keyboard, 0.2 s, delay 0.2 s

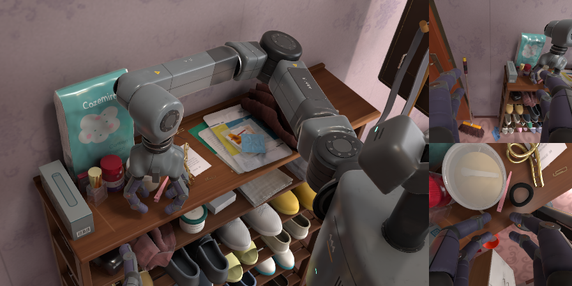R -49 931 731, 1 100 0, 100 0 3, 35, tips 22 -27 176, 22 27 176, -22 27 176, -22 -27 176. L -147 754 411, -50 30 81, 84 -5 54, 151, tips 22 88 176, 22 -88 176, -22 -88 176, -22 88 176. Camera 974, 6 71 70, 100 -9 0

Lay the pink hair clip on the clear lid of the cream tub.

R> d1 f2 w1 x4 thumb 0 3 -1 index 0 -3 0 middle 0 -3 0 ring 0 3 0
